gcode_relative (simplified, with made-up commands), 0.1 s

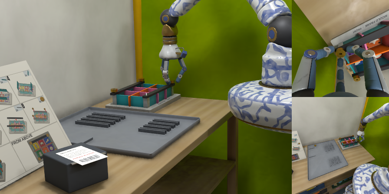R 540 -179 882, 0 0 -100, 86 51 0, 36, tips 0 -26 146, 23 13 147, -23 13 147. Base. Camera -255 1605 1286, 44 -87 -24, -89 -45 -4

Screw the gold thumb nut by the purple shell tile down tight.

G91 G1 X0.7 Y-0.3 Z-0.3 A0.0 B0.0 C11.4 S36.5
